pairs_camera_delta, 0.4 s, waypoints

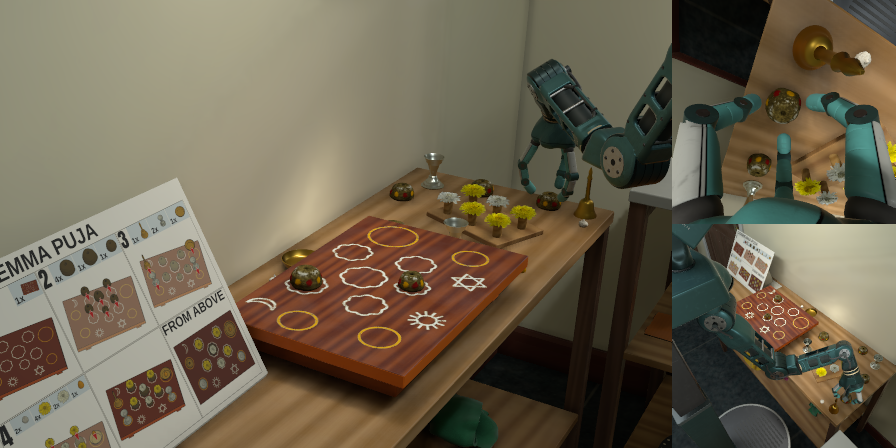R 426 -72 2012, -3 92 40, -59 31 -75, 58, tips 0 -38 152, 32 19 153, -32 19 153. Base. Camera 763, 3 -92 -40

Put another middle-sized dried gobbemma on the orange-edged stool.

position x=+0 y=+22 z=+10 grip=-28 thumb thumb_x=+0 thumb_y=+8 thumb_z=+0 index index_x=-8 index_y=-5 index_z=+0 middle middle_x=+8 middle_y=-5 middle_z=+0 | base forward=+0 left=+0 turn_left=+0.0
